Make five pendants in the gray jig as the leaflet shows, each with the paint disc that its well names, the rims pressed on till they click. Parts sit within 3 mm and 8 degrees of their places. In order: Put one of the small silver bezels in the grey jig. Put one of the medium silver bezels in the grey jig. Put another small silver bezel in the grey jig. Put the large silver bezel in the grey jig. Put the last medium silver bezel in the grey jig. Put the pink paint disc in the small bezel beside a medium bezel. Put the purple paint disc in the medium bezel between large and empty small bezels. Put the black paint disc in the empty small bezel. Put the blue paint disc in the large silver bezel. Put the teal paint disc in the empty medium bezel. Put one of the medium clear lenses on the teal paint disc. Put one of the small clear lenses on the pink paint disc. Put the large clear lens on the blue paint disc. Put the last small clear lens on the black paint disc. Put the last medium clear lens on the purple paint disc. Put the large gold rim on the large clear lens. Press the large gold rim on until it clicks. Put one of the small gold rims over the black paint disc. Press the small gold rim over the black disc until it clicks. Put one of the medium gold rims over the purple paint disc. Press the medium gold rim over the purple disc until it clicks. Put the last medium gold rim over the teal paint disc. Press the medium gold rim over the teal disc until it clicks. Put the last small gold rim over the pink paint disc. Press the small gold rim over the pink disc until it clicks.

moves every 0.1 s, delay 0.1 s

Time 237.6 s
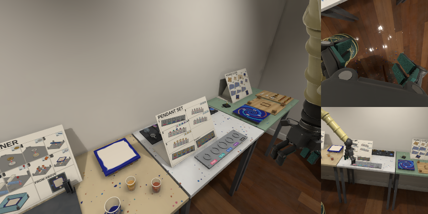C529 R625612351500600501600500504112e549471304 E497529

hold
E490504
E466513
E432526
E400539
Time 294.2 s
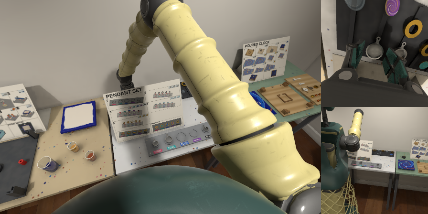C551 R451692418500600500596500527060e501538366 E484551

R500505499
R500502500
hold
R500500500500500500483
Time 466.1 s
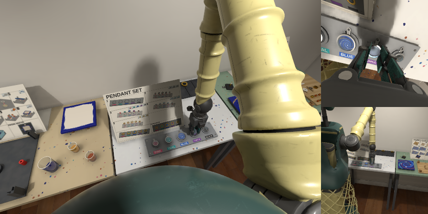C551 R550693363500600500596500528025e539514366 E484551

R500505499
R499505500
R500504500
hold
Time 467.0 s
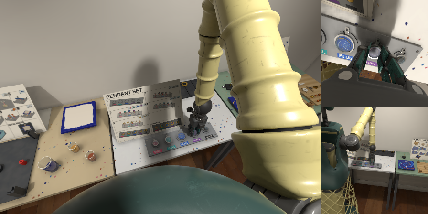C551 R550695363500600500596500528035e539517368 E484551

hold
hold
hold
R499494500
R500488500
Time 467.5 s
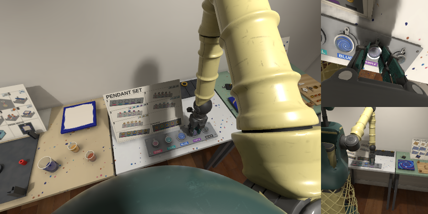C551 R550694363500600500596500527033e539516367 E484551

R501478502
R503470508500500500540
R507469522500500500540
R512473536500500500540
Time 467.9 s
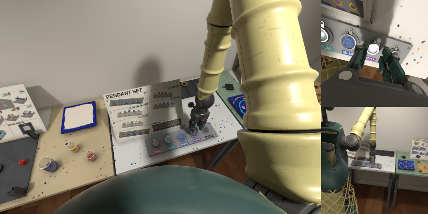C551 R551684366500600500596500527045e544508363 E484551

R514480546500500500523
R513487551
R510494551e544508499
R505497552e536513503
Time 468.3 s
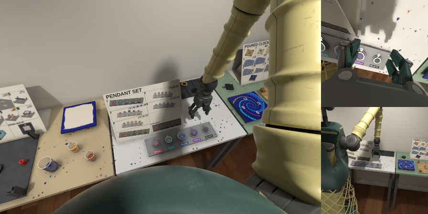C551 R557677388500600500596500527080e570502358 E484551

R499500552e523518507
R492503552e511521511
R485506550e502524514
R479506548e495524515
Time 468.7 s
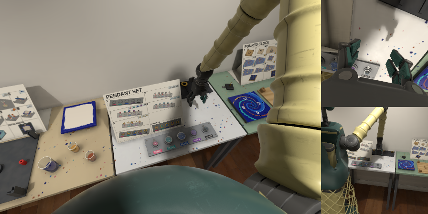C551 R555678410500600499596500527080e577511362 E484551

R474506546e488524515
R470505544e484524515
R466504542e481523514
R464505540e478524514
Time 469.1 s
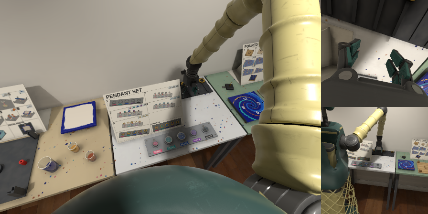C551 R543680430500600499596500527080e571522369 E484551

R464507539e476526514
R463509538e475529514
R463512536e474531513
R464515535e473535513
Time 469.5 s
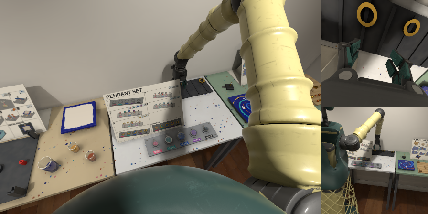C551 R530683445500600499596500527080e564531374 E484551

R468516531e476533510
R474514524e480529508
R482511516e486521505
R489507509
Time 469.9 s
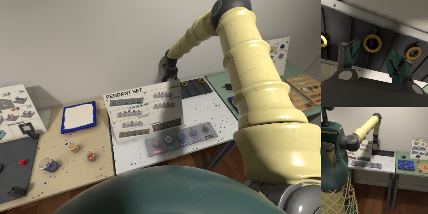C551 R518690457500600499596500527080e552548379 E484551

R495503504
hold
hold
hold
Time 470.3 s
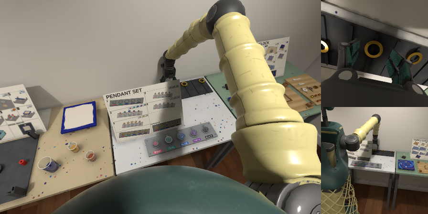C551 R516691459500600500596500527080e551549379 E484551

hold
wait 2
R499504500500500500486
R498508500
R498512499
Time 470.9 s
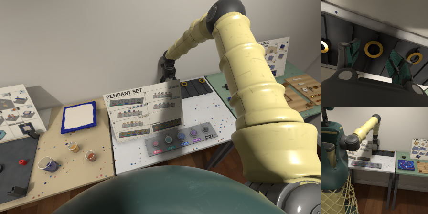C551 R516692459500600500596500527077e551551380 E484551

R499514499
R500511499
R499506500
hold
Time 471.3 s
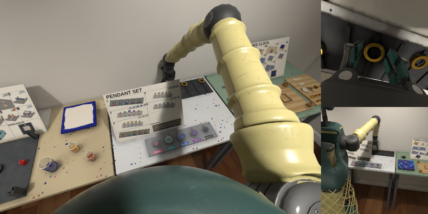C551 R516697459500600500596500527066e550554380 E484551

hold
R500499499501500500480
hold
hold
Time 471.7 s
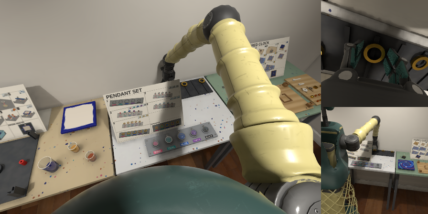C551 R516697459500600500596500527060e550554380 E484551

hold
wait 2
R500500500500500500490
hold
hold
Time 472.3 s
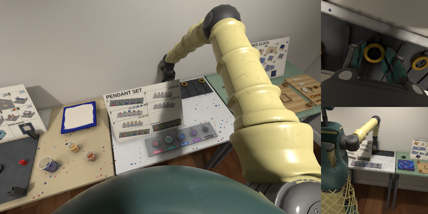C551 R516697459500600500596500527053e550554380 E484551

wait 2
R499494500
R500486499
R504475496
R511467490
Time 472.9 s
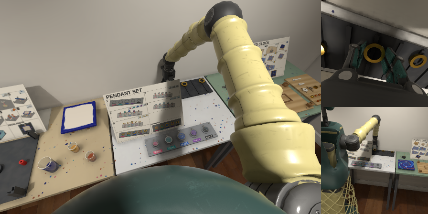C551 R516694458500600501596500527053e550552380 E484551

R523468479
R534474469e531461488
R540482463
R541487461
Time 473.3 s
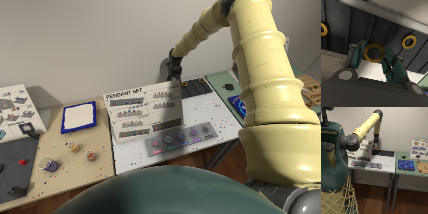C551 R529680446499600501596500527053e562531374 E484551

R539491459
R536493456498500499500
R532495453
R528496450e518475485
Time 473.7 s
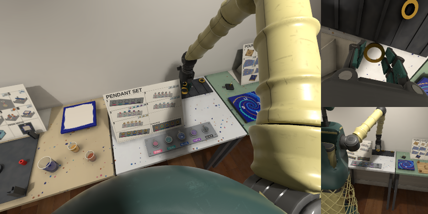C551 R543677430500600501596500527053e570521369 E484551

R523498447e513476486
R519499446499500500500e504477487
R515499444
R510498444
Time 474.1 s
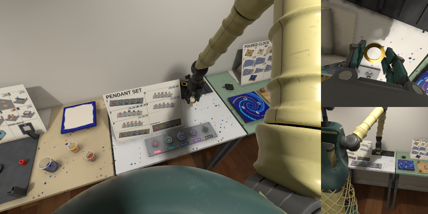C551 R552677405499600500596501527053e574508361 E484551

R504499443
R497502444499500500500
R486507446
R477511450
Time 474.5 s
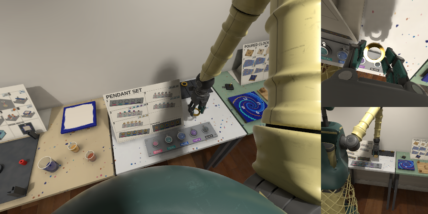C551 R552677384499600500596501527053e566502359 E484551

R469515455
R465518460499500500500
R466518466
R471517472
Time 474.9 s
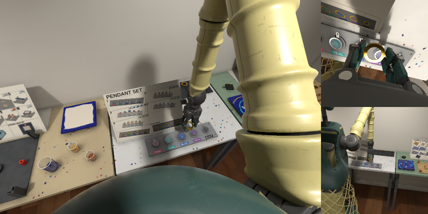C551 R539684366500600500596500527053e539505361 E484551

R479512480
R487507488
R494503495
hold
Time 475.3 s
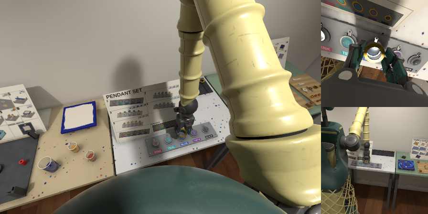C551 R531689358499600499596501527053e522511362 E484551

R500500500
hold
hold
hold
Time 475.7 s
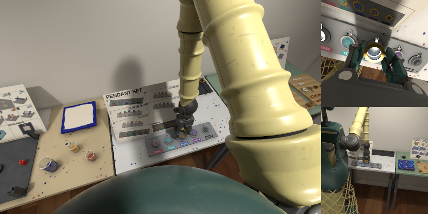C551 R531689358499600499596501527053e522511362 E484551

hold
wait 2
R500504498499500502500
R501508497498500504500
R502511498498500505500
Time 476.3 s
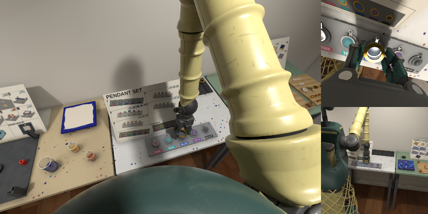C551 R531690358497600498596503527053e527512364 E484551

R502511499499500504500
R500509500500500503500
R498506500500500501500
R498503499
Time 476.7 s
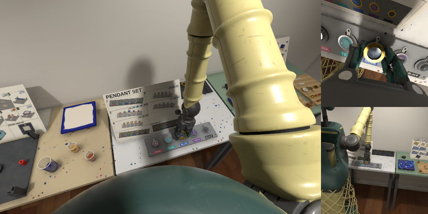C551 R531694357492600497596508527053e532516367 E484551

R498501499500500499500
R498501500501500497500
R498502500502500495500
R499502500502500495500
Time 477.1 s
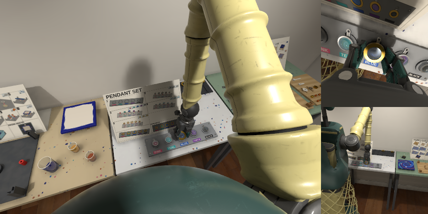C551 R530695357494600497596506527053e528517366 E484551

R499501500501500497500
R500501500
hold
hold
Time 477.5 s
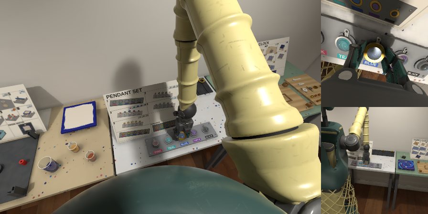C551 R531696357499600499596501527053e519518365 E484551

hold
R499500500500500500510
R500500500500500500509
hold
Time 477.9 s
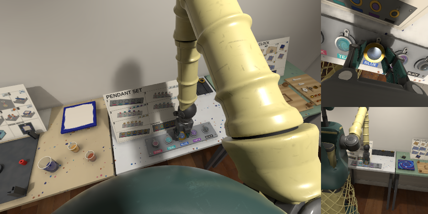C551 R530696357499600499596501527060e519518365 E484551

hold
R499497500
R500493500
R500491499
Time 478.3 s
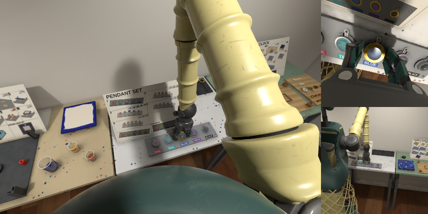C551 R530695357499600499596501527062e520517364 E484551

R500494499501500499500
R500498499
R500499500501500500500
hold
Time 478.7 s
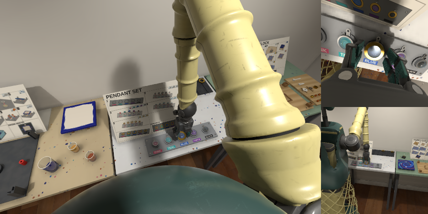C551 R531693357500600500596500527062e518515363 E484551

R501500499500500500479
R500500499
hold
hold
